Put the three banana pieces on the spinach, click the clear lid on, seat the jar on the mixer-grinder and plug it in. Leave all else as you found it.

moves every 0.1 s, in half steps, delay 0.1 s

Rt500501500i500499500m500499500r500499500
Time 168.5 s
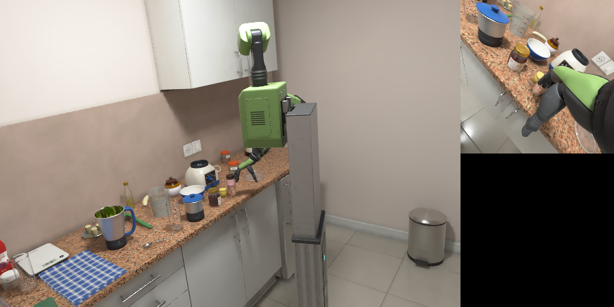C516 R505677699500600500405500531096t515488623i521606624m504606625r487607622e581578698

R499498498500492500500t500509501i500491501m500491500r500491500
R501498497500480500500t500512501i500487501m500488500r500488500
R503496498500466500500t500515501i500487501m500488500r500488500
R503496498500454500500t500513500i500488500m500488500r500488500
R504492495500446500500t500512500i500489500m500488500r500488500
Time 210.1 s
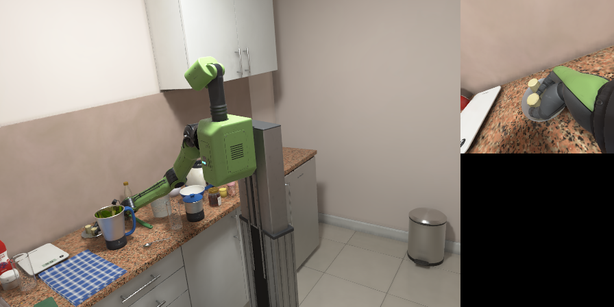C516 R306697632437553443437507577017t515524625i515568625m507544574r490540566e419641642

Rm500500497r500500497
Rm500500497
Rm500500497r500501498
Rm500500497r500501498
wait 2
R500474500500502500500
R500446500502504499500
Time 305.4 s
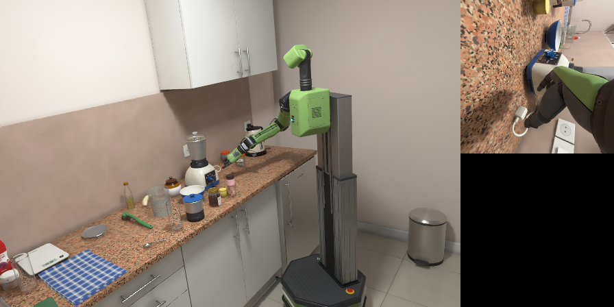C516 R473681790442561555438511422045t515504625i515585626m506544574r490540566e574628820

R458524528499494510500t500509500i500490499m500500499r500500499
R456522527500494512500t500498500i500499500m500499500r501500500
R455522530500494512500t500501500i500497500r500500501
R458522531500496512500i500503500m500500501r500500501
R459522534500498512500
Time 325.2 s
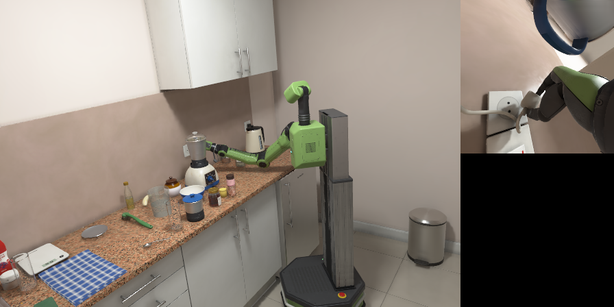C516 R418645817417496555461434436023t517519624i515567625m506546563r490543556e538682799

R508498498472478511500
R506498499472478511500
R506498499471478509500t500534489i506468486
R506498499471476509500
R506500499470476508500
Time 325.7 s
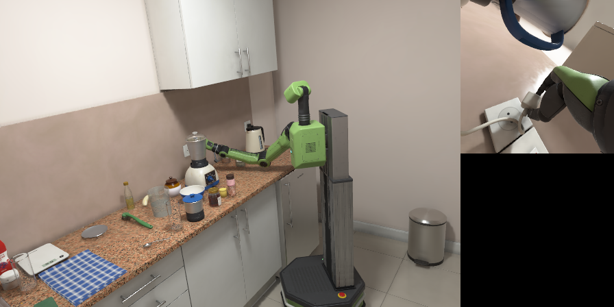C516 R420645816407500538479416449023t514519624i515568625m506546563r490543556e539681801

R505500502469476506500
R505500502469478506500
R504502503468478504500
R504502503469478501500
R505502504469480501500
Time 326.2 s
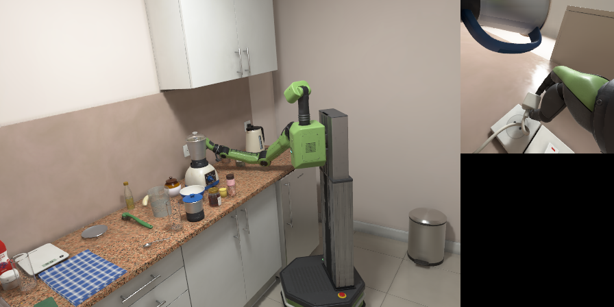C516 R421646816402505518490405471022t512519624i515568625m506546563r490543556e540680803

R503504505468480500500
R503504505468480500500
R502504503469482499500
R504504503474484499500t507533490
R504504503477486497500
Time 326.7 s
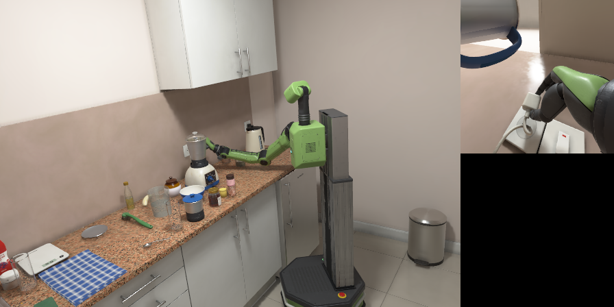C516 R421647816400508501492401494022t511519624i516568625m506546563r490543556e540680804

R504504503483490498500
R501504502487494498500
R501502502
R500500500497498499500
hold
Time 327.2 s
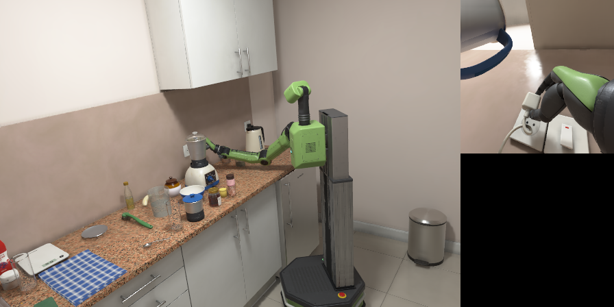C516 R422648817401510495490401503022t512519624i516568625m506546563r490543556e541680805

hold
hold
Rt507534490
hold
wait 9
R497496486t508534489
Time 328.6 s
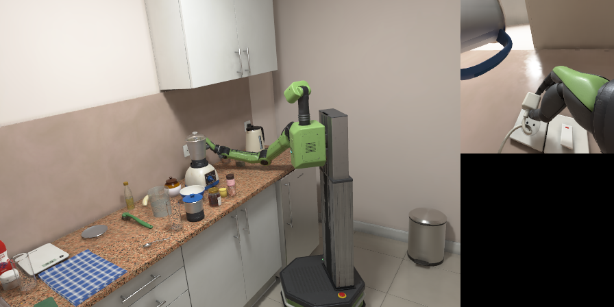C516 R422648817401510495490401503022t512519624i516567625m506546563r490543556e541680804

R493494474498500501500
R486492462497498504500
R483490457
R485488456497500502500
R487488461
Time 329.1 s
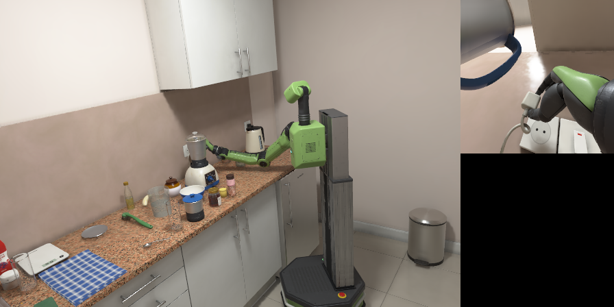C516 R419646808400508494492400504023t515519624i515567625m506546563r490543556e538682799

R491490471498500501500t504534489
R493494479499498503500
R496496489
hold
hold
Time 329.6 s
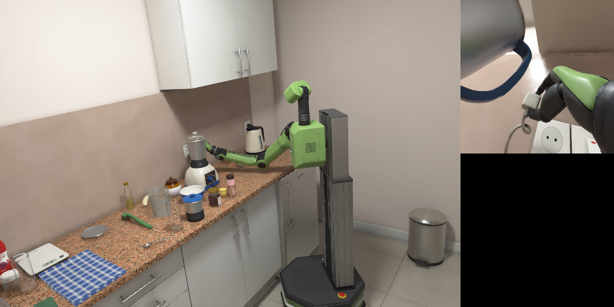C516 R417644803400507494493400505022t514519624i515568625m506546563r490543556e536682796

hold
hold
hold
R499500498500500500500
R497500499
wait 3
B500500495
B500500481
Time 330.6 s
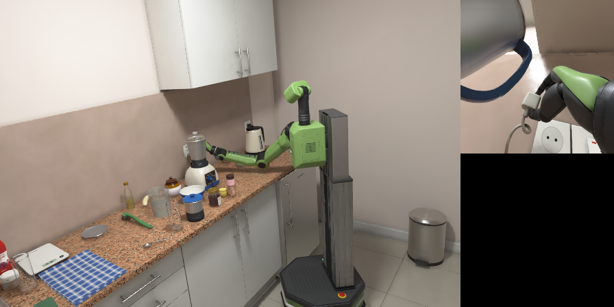C516 R417645803400507494493400505022t514519624i515568625m506546563r490543556e536682796

R501498502 B500500463
Rt505531491i504471488 B500500451
R505498504t505527493i504474490 B500500451
Rt505521496i496478492m500500499 B500500464
Rt510525494i492476490 B500500483
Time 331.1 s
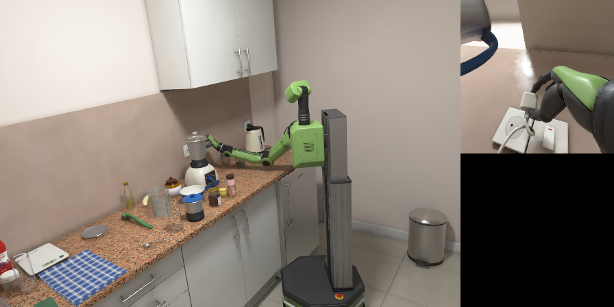C516 R431645829401507507494400506022t511519624i523567625m506546563r490543556e549682806

R494500494t509530492i500473489
Rt507534490i503471488
Rt504536489i504470487m500500501
hold
Rt502536489
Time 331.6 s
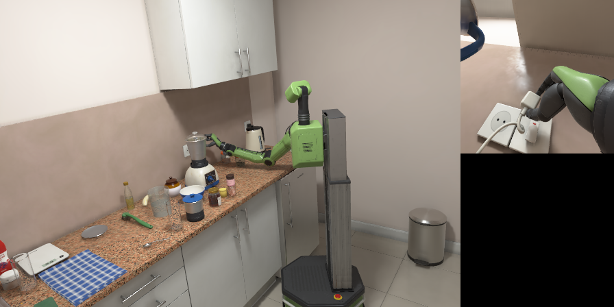C516 R432645831401507509494400506023t518518624i515567624m506545562r490543556e549682805

hold
hold
hold
R499500498t502535489
R492506491503502501500
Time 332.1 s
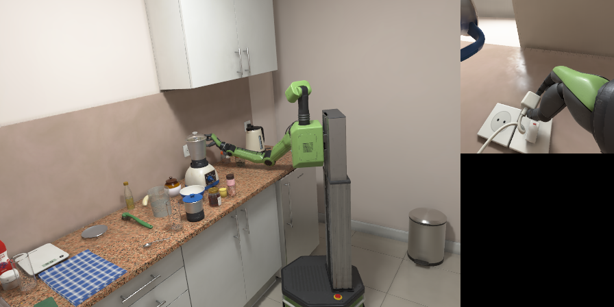C516 R432645831401507509494400506023t517518624i515567624m506546563r490543556e549682805

R482514480506506499500
R471524468512510498500
R464532460517512497500t502535489i506469487
R461536455520514498500
R459534456520514498500
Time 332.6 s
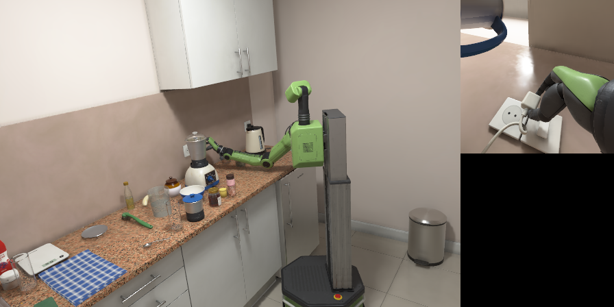C516 R425651823402506518493400495023t514518624i515567625m506546563r490543556e543684797

R463530463517514497500
R467522475511510496500
R476514490505506497500t503532491i505472489
R483506503502504499500t503528493i505475491
R491502505t503525494i504478492m500500499
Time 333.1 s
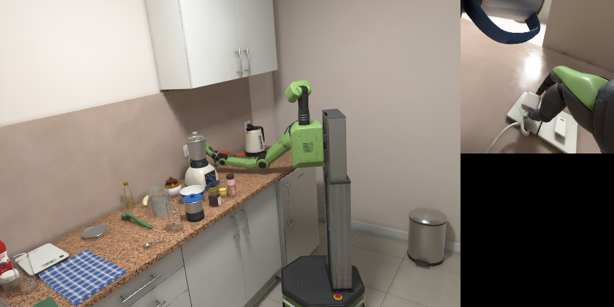C516 R418656819404506527490401487023t512518624i516567625m506546563r490543556e536681791

Rt504526493i503476491
R500498500500500500500t506530492i502473489
R500498500t506528493i503474490
Rt507530492i504473489m500500501
Rt506533490i504470487
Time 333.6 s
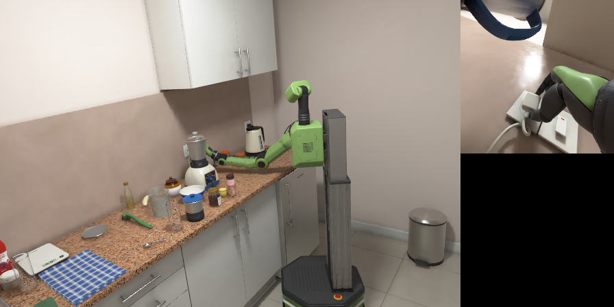C516 R417656819404506527490401487023t512518624i518567625m506545562r490543556e535681790

Rt506535489i503469486
R501498502490494503500t508534490
R500498504482488505500t510531492i500472488
R501496506479486507500t509523495i502479493m500500499
R500498504482488505500t505518497i502485496
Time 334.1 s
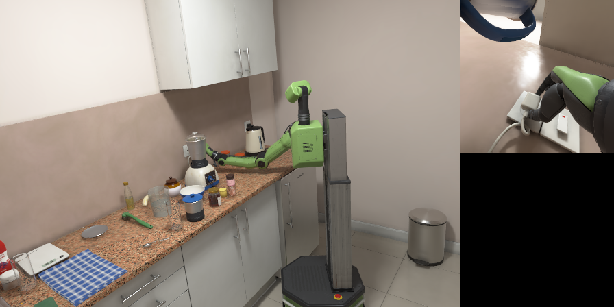C516 R418656819402505519494400497023t516518624i515567625m506546562r490543556e535680791

R499498503489492504500t502516497i502487496
Rt502520496i503483495
Rt502524495i503480494m500500501
Rt503527493i503476491
Rt504530492i504473490
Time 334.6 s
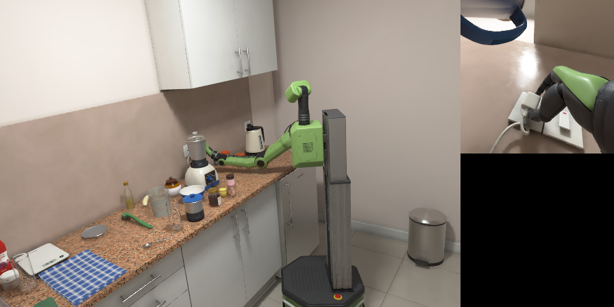C516 R417656820402505517495400501023t514518624i515567625m506545563r490543556e534679791

Rt505534490i506470487
Rt505535489i506469486
hold
Ri506469487
R498498497507506496500
R495498496513510495500
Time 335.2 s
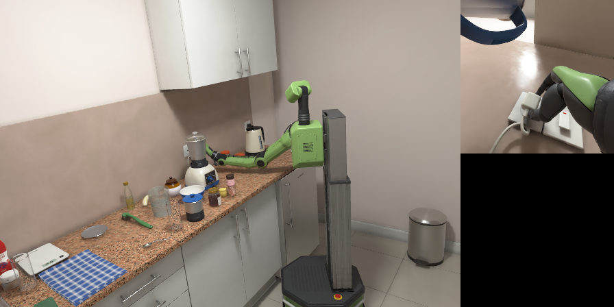C516 R417656820402505517495400500023t514518624i515567624m506546563r490543556e535679791

R492498498510508497500
R490498503504504500500
R490498506500502500500
R488496507500502500500
R490496506t503535490
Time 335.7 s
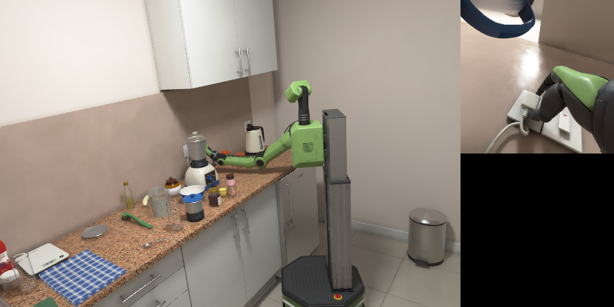C516 R416656820403506523492400495023t515518624i515567624m506546563r490543556e533677791

R488498507499502503500
R486500508499502503500
R487500510
R488500511500502500500
R484502513500504500500
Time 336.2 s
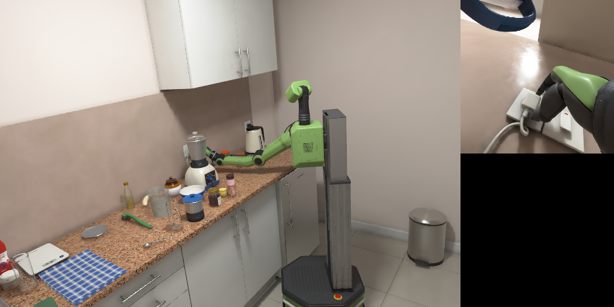C516 R414656822403506524493400495023t515517624i515566624m506546563r490543556e530674790

R481504515
R480506518
R479508521498504501500
R478508522t503536489i505471488
R479510521499504498500
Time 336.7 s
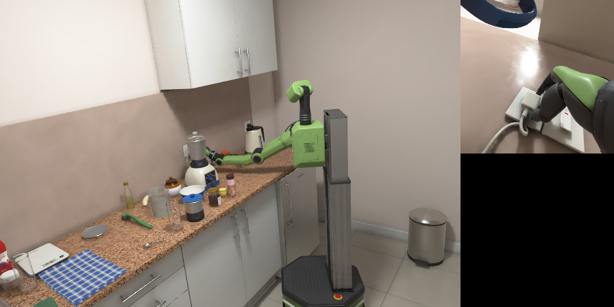C516 R413656823404506526493400495023t516517624i515565624m506546563r490543556e527670790

R484510516
R486510512499502498500
hold
hold
hold
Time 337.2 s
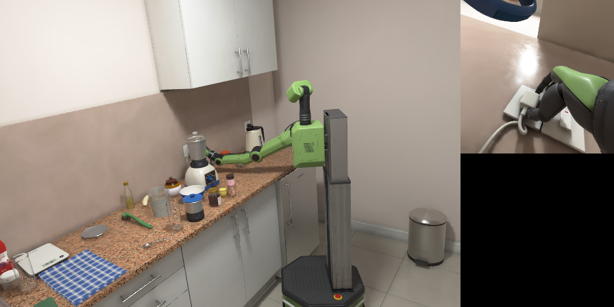C516 R412656824404506527493400496023t519517624i519565624m506546563r490543556e526668790

R492504507t500519496i500485495
R497500502502498499500t499500500i500499500
R497500502t500499500i500502500
R498500501500500500500t500498500i501503500
Rt500498500i500504501
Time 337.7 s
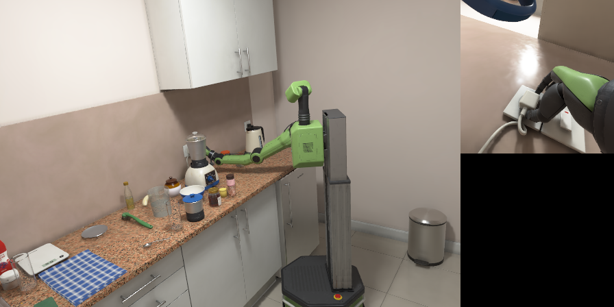C516 R412655824404506526493400495027t518514624i519567624m506546563r490543556e528671791

R502502499t499495500i499510501m500499503r500499502
R522506490502496503500t498491500i498516501m500499506r500499505
R546508484504490507500t497492500i497518501m500500506r500499505
R569500489497484504500t498498500i497509500m500500506r500499505
R580484503487480498500t499502500i498502500m500499505r500499505
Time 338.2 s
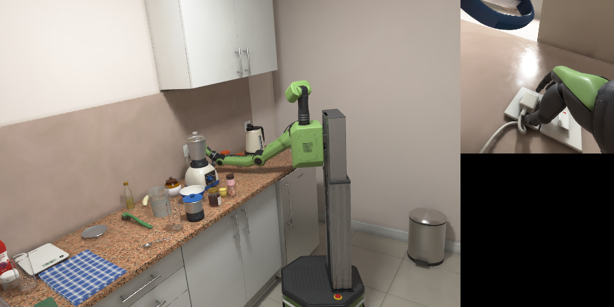C516 R418656822403503522496400494045t516505624i516586626m506545569r490542561e536680793

R570476523473480488500m500499504r500498504
R552476540460484481500i500499500r500499503
R538480543452490476500
R535488538450496473500
R533494527450502473500
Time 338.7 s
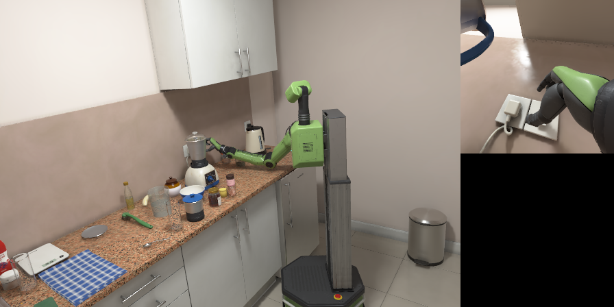C516 R433652829402521505480405523042t515508624i515585626m506544574r490540566e553685806

R534498520451508474500
R533502514451512474500
R533504509451516477500
R532506505452520479500
R532506505452524479500
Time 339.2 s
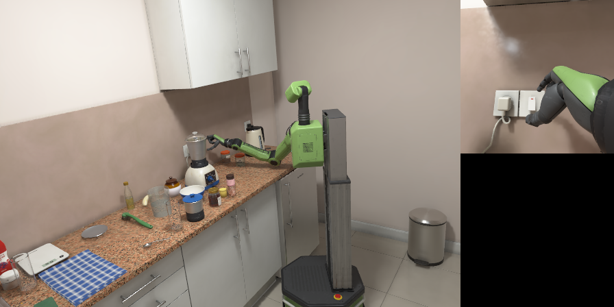C516 R442653832410543499466430562042t515508624i515585626m506544574r490540566e559684811

R534508504453526481500
R537508505453528485500
R541510504454528487500
R543510503456530490500
R546510504461528492500
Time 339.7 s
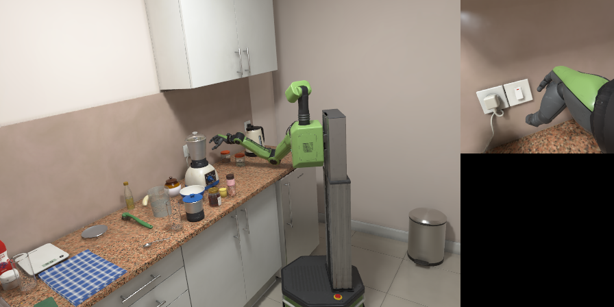C516 R452656834416554499477467592042t515508624i515585626m506544574r490540566e558683812

R544510505468526495500
R541508504476522498500
R534506504483518498500
R522504502490510499500
hold
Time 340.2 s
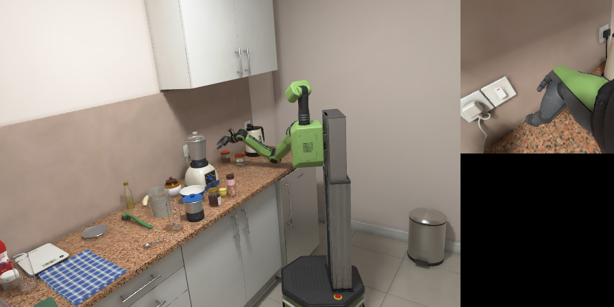C516 R462658835417556502496490599042t515508624i515585626m506544574r490540566e559682814

hold
hold
B497500497
B485500488
B469501474
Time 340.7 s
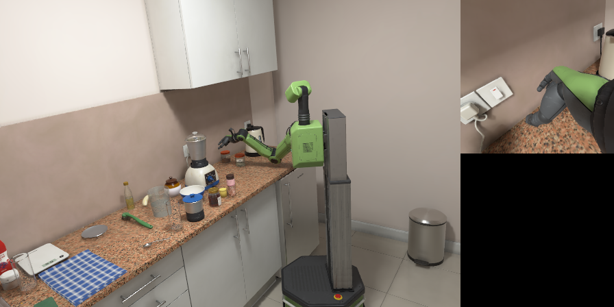C516 R464659836418557503497490600042t515508624i515585626m506544574r490540566e563682814

R510494501 B454502462
R514492501 B447502456
R506496499500500500500 B447502457
B454502462
R495502498 B468501473
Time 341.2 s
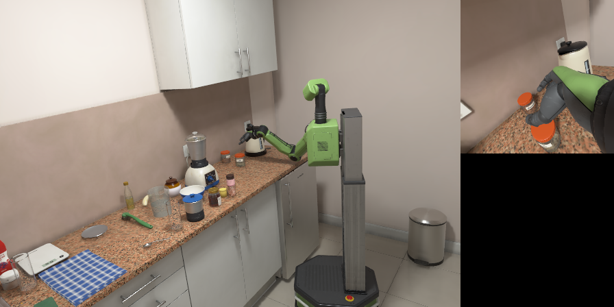C516 R509658851419557515512490599042t515508624i515585626m506544574r490540566e601682815

B485500489
R491504500
hold
R496502500
hold
